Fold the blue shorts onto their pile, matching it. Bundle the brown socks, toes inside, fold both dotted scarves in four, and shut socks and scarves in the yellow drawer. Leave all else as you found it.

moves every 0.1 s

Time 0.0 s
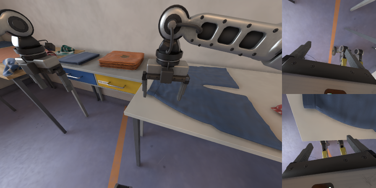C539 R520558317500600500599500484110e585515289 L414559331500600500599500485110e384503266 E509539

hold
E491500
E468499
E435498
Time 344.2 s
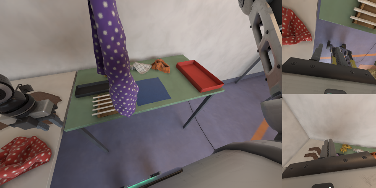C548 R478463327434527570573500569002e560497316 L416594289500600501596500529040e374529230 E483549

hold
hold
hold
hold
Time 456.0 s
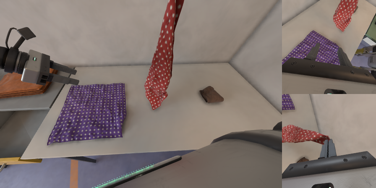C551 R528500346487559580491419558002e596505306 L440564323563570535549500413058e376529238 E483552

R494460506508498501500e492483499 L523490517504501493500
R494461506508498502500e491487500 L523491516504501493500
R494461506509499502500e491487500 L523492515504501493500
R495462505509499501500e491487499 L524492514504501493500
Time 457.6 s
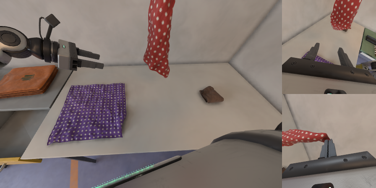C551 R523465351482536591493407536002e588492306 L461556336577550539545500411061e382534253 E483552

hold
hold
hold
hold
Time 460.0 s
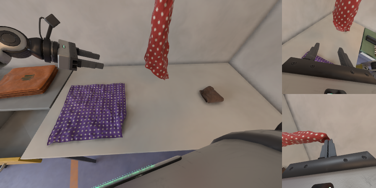C551 R523465351482536591493407536002e588492306 L461556336577550539545500411061e382534253 E483552

hold
hold
hold
hold
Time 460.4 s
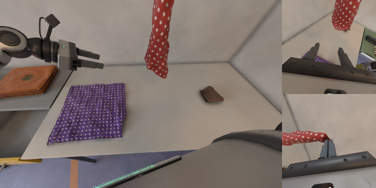C551 R523465351482536591493407536002e588492306 L461556336577550539545500411061e382534253 E483552

hold
hold
hold
hold
hold
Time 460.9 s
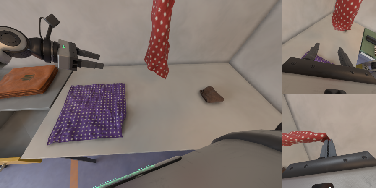C551 R523465351482536591493407536002e588492306 L461556336577550539545500411061e382534253 E483552

R500501499501498500500 L501501500
R499503498501495500500 L501501500500501500500
R499505496501492501500 L502502500500503499500
R499506495501490501500 L502502500500504499497
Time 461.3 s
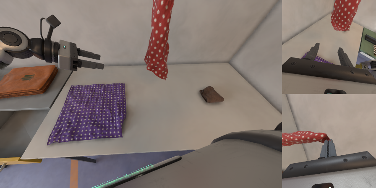C551 R523466350476535590491406534002e590495306 L462556336578549538543500410061e383535253 E483552

R498507495502489501500 L503503500500504499500
R498508494502488501500 L503503500501505499500
R498508494502487501500 L503503500501505499500
R498508494502486501500 L503503500500505499500
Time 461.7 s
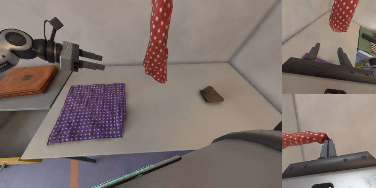C551 R522470347457532585486405529002e597501304 L463558336582548532536500407058e384537255 E483552

R498508494502487501500 L504504500500505499500
R499508495502487501500 L504504500501504499500
R498508495503487501500 L503503500501504498500e503502504
R498508495502487502500 L503503500500505499500
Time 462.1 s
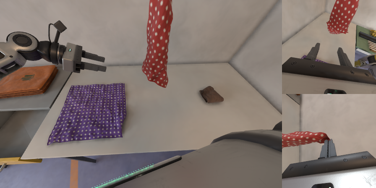C551 R521474345441528576483404522002e603509302 L464559336585546526529500404058e386539257 E483552

R498508495501486501500 L504503500500505499500
R499508495501486500500 L504503500500504499500
R499508495501486500500 L505503500500505499500
R499508494500486500500 L505503500500505499500
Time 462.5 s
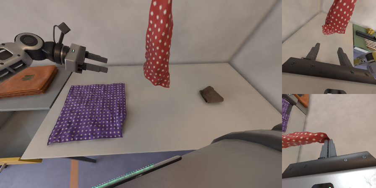C551 R521477343426527562479404517002e608515299 L466561336587545520522500402058e388541260 E483552

R499508495500486500500e508507492 L505503500500505499500
R499508495500486500500 L505503500501505499500
R499508494500486500500 L505503500501504499500
R499508494500485500500 L505503500500504499500
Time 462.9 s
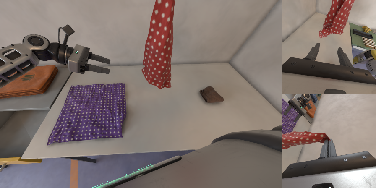C551 R520480341416527547476404513002e611519296 L468562336589543515516500401058e390543262 E483552

R499509495500485500500 L505503500500505498500
R500508496500486501500 L505503500500505498500
R500507496500488500500 L505503500500504499500
R500505496500490500500 L504503500500503500500
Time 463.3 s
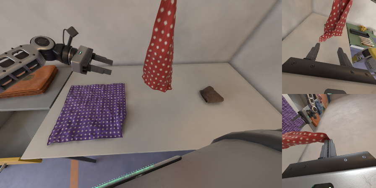C551 R520484338408527527474404508002e612522296 L471563336591541508509500400058e393544265 E483552

R499504497500492500500 L503502500500502500500
R500504498500495500500 L502501499500502500500
hold
R500500500500499500500 L501500500
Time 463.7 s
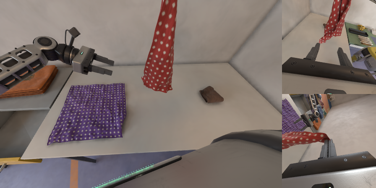C551 R520485338406526521474404506002e612523296 L471564336591541506507500400058e394545266 E483552

hold
hold
hold
hold
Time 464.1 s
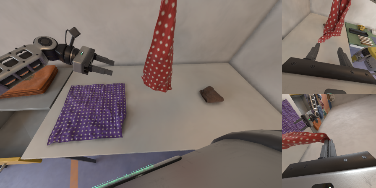C551 R520485338406527521474404506002e611523297 L472564336591541506507500400058e394545266 E483552

hold
hold
hold
hold
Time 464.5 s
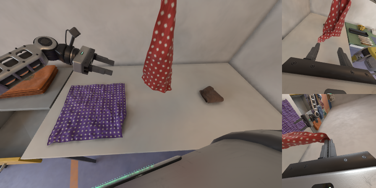C551 R520485338406527521474404506002e611523297 L472564336591541506507500400058e394545266 E483552

hold
hold
hold
hold
